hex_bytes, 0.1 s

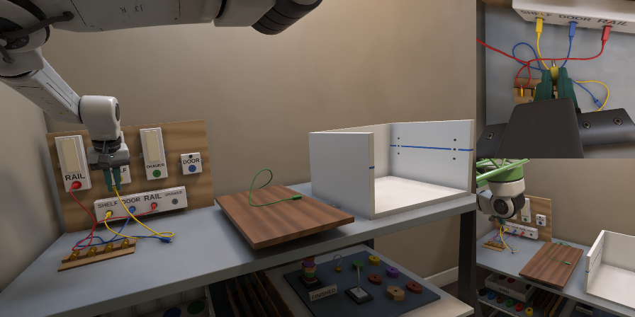R -381 138 656, -21 92 33, 84 0 55, 11. Base. Camera 305, -1 14 99, 100 10 0

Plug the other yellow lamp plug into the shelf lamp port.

8907F68227A58208D1FFF800800800
